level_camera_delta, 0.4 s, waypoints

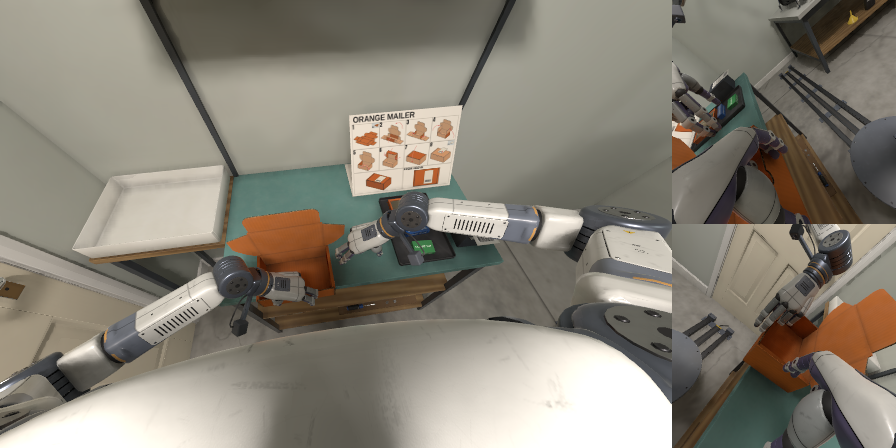R 71 604 275, 0 100 5, -99 0 -16, 96, tips 15 -11 123, 23 105 125, 6 105 125, -9 40 64, -21 39 59. L -117 663 161, 0 100 0, -100 0 -9, 80, tips 15 1 124, 24 -94 125, 6 -94 125, -10 -40 66, -21 -39 60. Base. Head -9 57. Camera 1569, 0 84 54, 100 0 0

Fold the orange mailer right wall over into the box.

R577515572506500501500t500499500i500500500m500501500r500500501l500500500 L509500554500501500501t500499500i500500500m500500500r500500500l499500499 B500500500 E500500
